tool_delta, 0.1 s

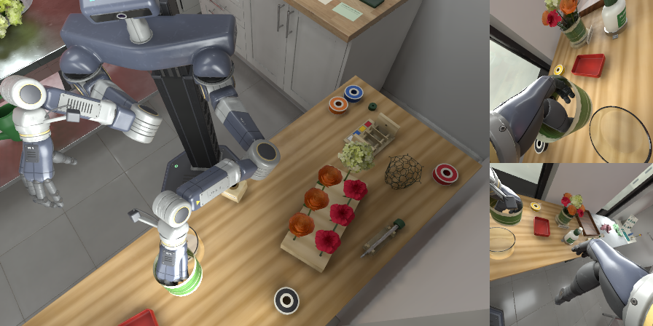R -494 704 339, 0 100 0, -9 0 -100, 96, tips 15 -12 123, 21 106 124, 4 106 125, -13 107 122, -28 104 102. L -241 896 162, 3 100 7, 24 -8 97, 39, tips 14 -18 124, 21 -76 126, 5 -69 125, -10 -40 66, -21 -39 60. Base. Camera 1938, -5 88 47, 100 6 0

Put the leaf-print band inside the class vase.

R500500500500500500500 L524542502494499509505t500505500i500500500m499498501r500500501l500500500 B500500500
